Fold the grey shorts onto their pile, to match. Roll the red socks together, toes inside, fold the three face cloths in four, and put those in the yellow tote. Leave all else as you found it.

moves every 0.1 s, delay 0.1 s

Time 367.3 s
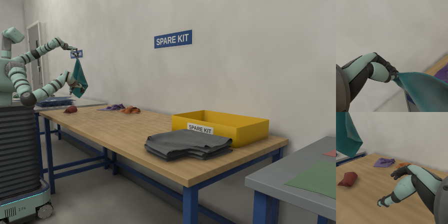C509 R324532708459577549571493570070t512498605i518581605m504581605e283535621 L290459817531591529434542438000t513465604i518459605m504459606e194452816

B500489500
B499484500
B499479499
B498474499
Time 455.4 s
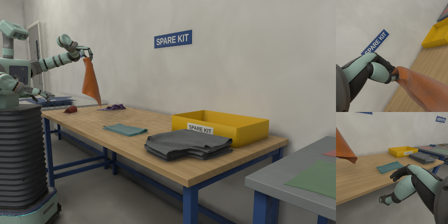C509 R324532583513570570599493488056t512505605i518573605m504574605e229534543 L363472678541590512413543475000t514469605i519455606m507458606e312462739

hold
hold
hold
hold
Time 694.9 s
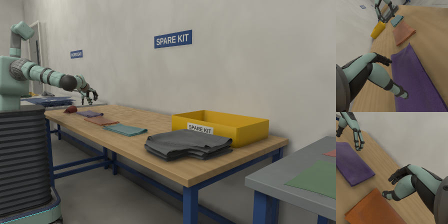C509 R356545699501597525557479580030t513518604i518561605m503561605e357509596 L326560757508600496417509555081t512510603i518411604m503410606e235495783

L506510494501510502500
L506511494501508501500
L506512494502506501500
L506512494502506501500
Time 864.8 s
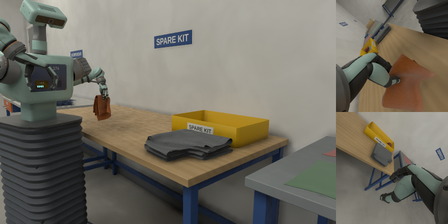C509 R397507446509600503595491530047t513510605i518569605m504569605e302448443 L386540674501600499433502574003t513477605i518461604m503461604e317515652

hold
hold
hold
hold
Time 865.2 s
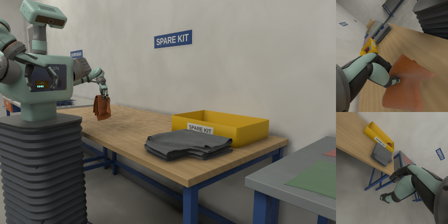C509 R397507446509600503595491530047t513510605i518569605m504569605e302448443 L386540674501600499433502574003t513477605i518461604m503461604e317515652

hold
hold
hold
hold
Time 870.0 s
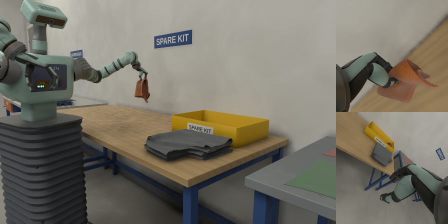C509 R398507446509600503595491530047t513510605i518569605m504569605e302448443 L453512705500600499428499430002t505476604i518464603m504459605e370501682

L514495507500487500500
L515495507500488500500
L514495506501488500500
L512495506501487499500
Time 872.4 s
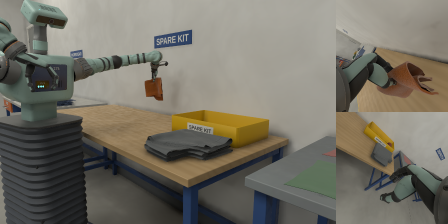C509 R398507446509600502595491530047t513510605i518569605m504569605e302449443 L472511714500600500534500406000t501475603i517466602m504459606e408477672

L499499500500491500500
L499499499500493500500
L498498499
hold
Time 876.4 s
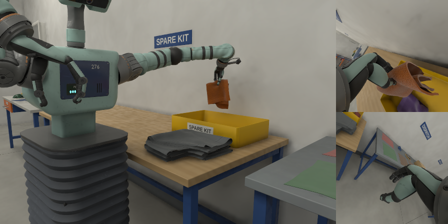C509 R451507358509600501599491513047t513510605i518569605m504569605e356449373 L572512609500600500531500405000t501475603i517466602m504459606e506473575

hold
hold
hold
hold
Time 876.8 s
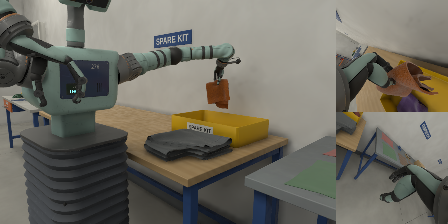C509 R451507359509600501599491513047t513510605i518569605m504569605e356449373 L572511609500600500531500405000t501475603i517466602m504459606e506474575

hold
hold
hold
hold
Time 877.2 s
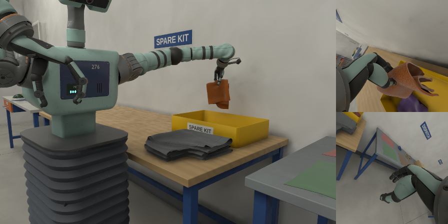C509 R451507358509600501599491513047t513510605i518569605m504569605e356449373 L573511609500600500531500405000t501475603i517466602m504459606e506473575

hold
hold
hold
Le501506501
hold
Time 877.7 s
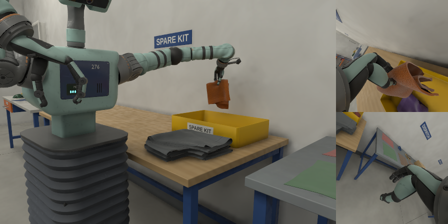C509 R451507358509600501599491513047t513510605i518569605m504569605e356449373 L572511609500600500531500405000t501475603i517466602m504459606e506473575

L499499497499499499500
L500499494498497498500
L502500491497495496500
L503502488496493495500
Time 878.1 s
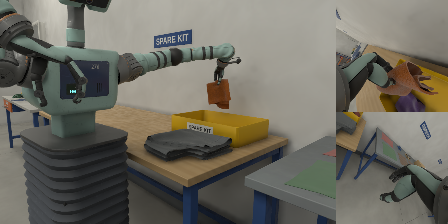C509 R451507359509600501599491513047t513510605i518569605m504569605e356449373 L573512607502600498534498406000t501475603i517466602m504459606e506475575

L503503487496492495500
L504504487496492494500
L504505488495492494500
L503505489495492494500
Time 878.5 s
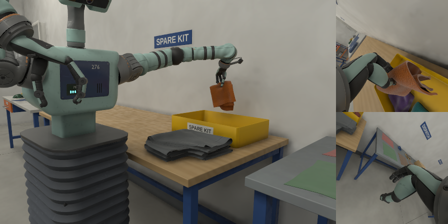C509 R451507358509600501599491513047t513510605i518569605m504569605e356449373 L576514601511599493544489411000t500475603i517466602m504459605e507474574

L503505491495492494500
L503506492495492495500
L504507492495492495500e503502497
L504507493495493495500
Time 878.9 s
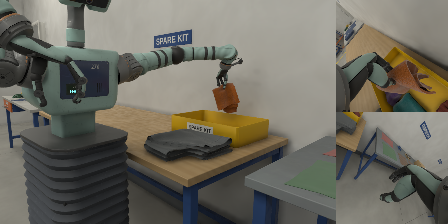C509 R451507359509600501599491513047t513510605i518569605m504569605e356449373 L578518597519597488554479418000t500474603i517467602m504459605e508473572

L504508494494493496500
L504509495493493496500
L503510496492493496500
L503511496492493496500
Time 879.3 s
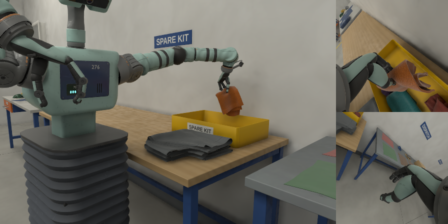C509 R451507358509600501599491513047t513510605i518569605m504569605e356449373 L581523594527595482560469427000t499474603i517467602m504459605e510473571

L503512497493493496500
L503512497493493497500
L502514497492494497500
L502516497492495496500
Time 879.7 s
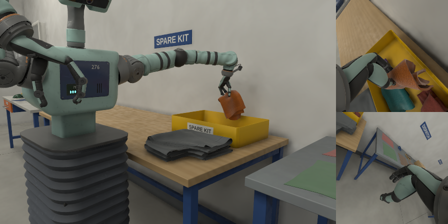C509 R451507358509600501599491513047t513510605i518569605m504569605e356449373 L584529593534591475566458438000t499474602i517468602m504460605e512476570

L502517498492495495500
L502517498491496496500
L501515499492497497500
L500512499494497497500
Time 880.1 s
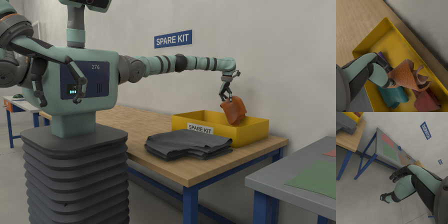C509 R451507358509600501599491513047t513510605i518569605m504569605e356449373 L585537591541585466567447448000t499475602i517468601m504460605e512483571

L500506499
hold
L498498500
hold
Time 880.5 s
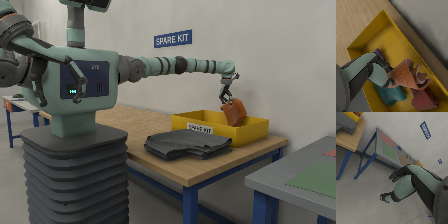C509 R451507358509600501599491513047t513510605i518569605m504569605e356449373 L586540591543583464567444452000t499475602i517468601m504460605e512486571

hold
hold
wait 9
L498500501499500499500
L497504501
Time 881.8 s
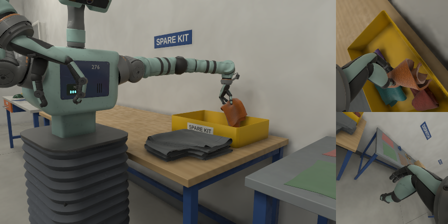C509 R451507358509600501599491513047t513510605i518569605m504569605e356449373 L586540591543582464567444452000t499475602i517468601m504460605e512486572

L497507502499500499500
L497509502
L496511502498500499500
L496511502498500498500
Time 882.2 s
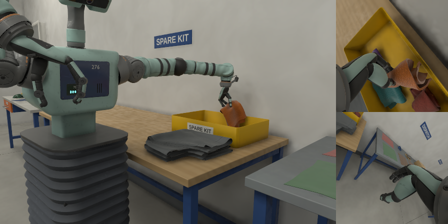C509 R451507358509600501599491513047t513510605i518569605m504569605e356449373 L585544592544582463566442452000t499475602i517468601m504460605e511487572

L496511502
L496511503499500499500
L496511503
L496510503
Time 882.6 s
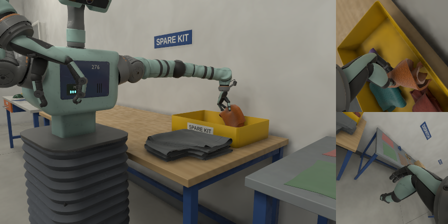C509 R451507358509600501599491513047t513510605i518569605m504569605e356449373 L584550593546580461565440453000t499475602i517468601m504460605e510490574

L496510504499500499500
L495509505
L495508505
L494508506
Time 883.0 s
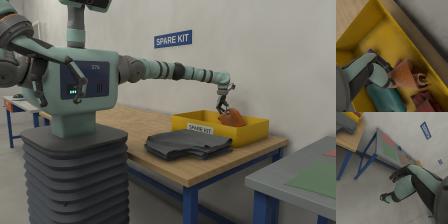C509 R451507358509600501599491513047t513510605i518569605m504569605e356449373 L583555595546579460565439454000t499475602i517468601m504460605e509493575

L493508507
L493507508
L494505506
L495503504
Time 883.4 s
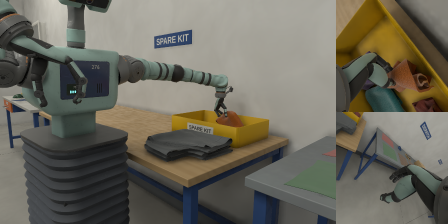C509 R451507358509600501599491513047t513510605i518569605m504569605e356449373 L581559598546579460565439454000t499475602i517468601m504460605e508496575

L497501502
hold
hold
hold
hold
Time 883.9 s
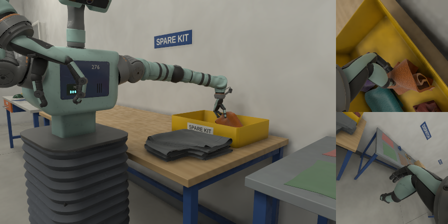C509 R451507358509600501599491513047t513510605i518569605m504569605e356449373 L580561599546579460565439454000t499475602i517468601m504460605e508497576

hold
L497497500
hold
L498497499
hold
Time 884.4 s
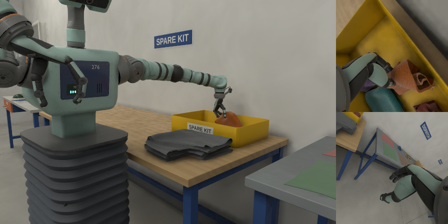C509 R451507358509600501599491513047t513510605i518569605m504569605e356449373 L580560599546579460565439454000t499475602i517468601m504460605e507496576

hold
hold
L496498503
L494499506
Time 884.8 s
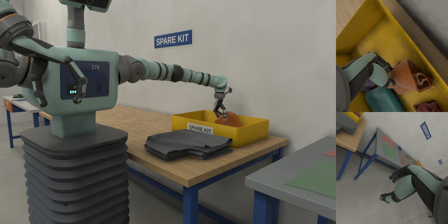C509 R451507358509600501599491513047t513510605i518569605m504569605e356449373 L580560599546579460565439454000t499475602i517468601m504460605e507496576

L491499508
L489500510
L488500512
L488500512
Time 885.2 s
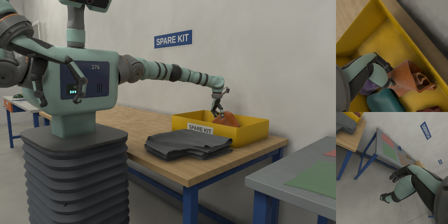C509 R451507358509600501599491513047t513510605i518569605m504569605e356449373 L577561602546579460565439454000t499475602i517468601m504460605e505495578

L489500511
L489500511
L489499511501500501500
L489500512502500501500
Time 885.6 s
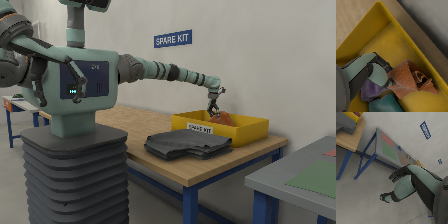C509 R451507358509600501599491513047t513510605i518569605m504569605e356449373 L572562608546579460565439454000t499475602i517468601m504460605e502495580

L489500512502500501500
L489500511502500502500
L489501511
L489501511502500502500
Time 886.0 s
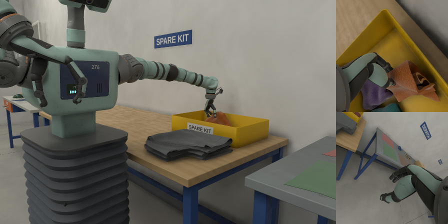C509 R451507358509600501599491513047t513510605i518569605m504569605e356449373 L567563613544582463566442452000t499475602i517468601m504460605e501495581

L489500512502499502500
L490500511502499501500
L491500509502500501500
L493500506
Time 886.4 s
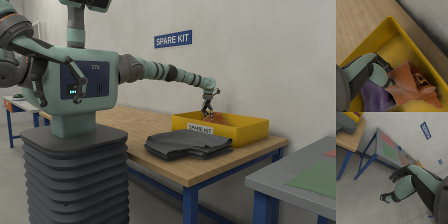C509 R451507358509600501599491513047t513510605i518569605m504569605e356449373 L563564618542584465568445451000t499474602i517468601m504460605e500496582

L496499503
hold
hold
hold
L500493498501500501500
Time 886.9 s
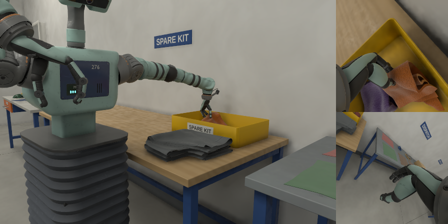C509 R451507358509600501599491513047t513510605i518569605m504569605e356449373 L562564619542584466568446450000t499474602i517468601m504460605e499496583

L502487496
L504482493501501501500
L505478490502501502500
L505476490503501502500
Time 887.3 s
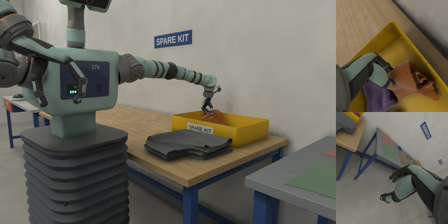C509 R451507359509600501599491513047t513510605i518569605m504569605e356449373 L564559617540586467568448449000t499474602i517468601m504460605e500493582

L504475490503501502500
L504475490504502503500
L504475489505504504500
L504474489506505505500
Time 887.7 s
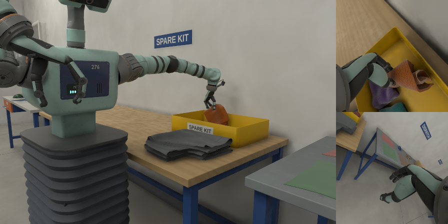C509 R451507358509600501599491513047t513510605i518569605m504569605e356449373 L567549613535589472569455444000t499474602i517468601m504460605e501484581

L504474489507506506500
L504475489508506506500e504489493
L502475490508506505500m501513493e501493498
L500476493507507504500e498495501
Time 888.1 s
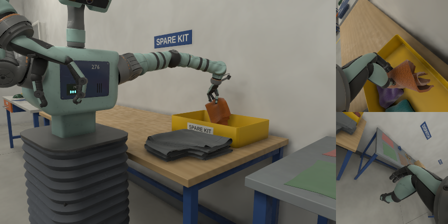C509 R451507358509600501599491513047t513510605i518569605m504569605e356449373 L569539608525594479567467433000t499474602i517467602m504459606e504477578

L498477494506508504500e496498503
L496478495506509504500e493500505
L495478496505510503500t517465485m502514492e492504508
L495477496505511503500e491505508
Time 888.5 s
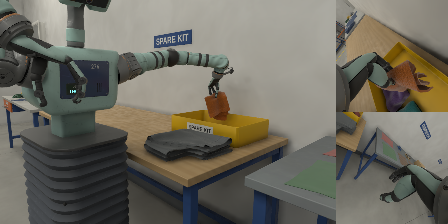C509 R451507359509600501599491513047t513510605i518569605m504569605e356448373 L568529606517597486559478422000t499474602i517467602m503459606e502476579

L496477496505511503500e493505506
L496478497505511502500e493506506
L495480497505511502500t516466485
L495483496505511503500
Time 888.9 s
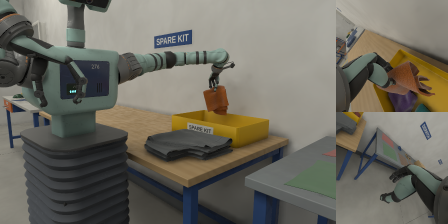C509 R451507358509600501599491513047t513510605i518569605m504569605e356448373 L567520605512599491546486412000t500474603i517466602m503458607e498478583

L496485496505511503500
L496488497505511503500
L496491498504511503500
L496494498503512502500
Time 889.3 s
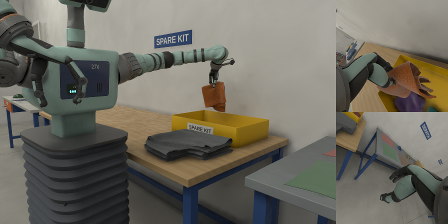C509 R451507358509600501599491513047t513510605i518569605m504569605e356448373 L565514604507600497531495405000t500474603i517466602m503458607e495478584

L496495498502513501500
L496496499501512500500
L496496499501512500500
L495496499501512500500
